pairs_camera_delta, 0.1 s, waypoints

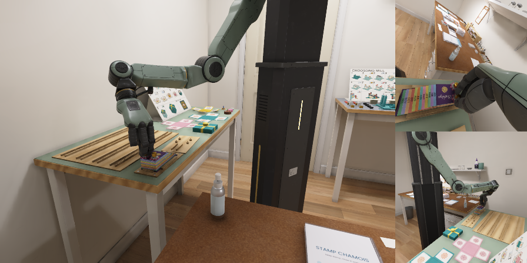R -173 57 725, 1 95 30, 53 25 -81, 7, tips 19 42 149, 30 69 150, 9 68 150, -13 48 80. Base. Camera 342, -1 -95 -30

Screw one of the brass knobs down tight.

position x=+1 y=+0 z=+1 rotation rx=+0.1 ry=+23.1 rz=+7.2 grip=-7 thumb thumb_x=+1 thumb_y=+11 thumb_z=-4 index index_x=+0 index_y=-6 index_z=-2 middle middle_x=-1 middle_y=-3 middle_z=-2 ring ring_x=+0 ring_y=+0 ring_z=-5 | base forward=+0 left=+0 turn_left=+0.0
